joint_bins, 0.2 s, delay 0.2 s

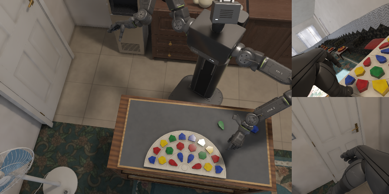R joints 30 139 -21 140 -118 63 -8, 395 -458 468, 84 -10 -53, -15 -99 -6, 81, tips 13 -10 103, 18 89 104, 3 90 105, -11 90 102, -24 88 86. L joints 40 96 -71 122 0 -25 106, 468 398 174, 39 -15 -91, -91 -19 -36, 33, tips 13 -8 104, 12 -71 106, 6 -36 62, -8 -34 56, -18 -32 50. Torso joints 768. Base. Camera 962 266 1570, -30 -28 -91, -60 80 -5

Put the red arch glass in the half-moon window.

128 128 128 128 128 128 128 255 128 128 128 128 128 128 128 128 128 128 128 128 128 128 128 128 128 128 128 128 128 128 105 128 128 128 128 128 128 128 128 128 128 128 128 128 128 128 128 128 128 128
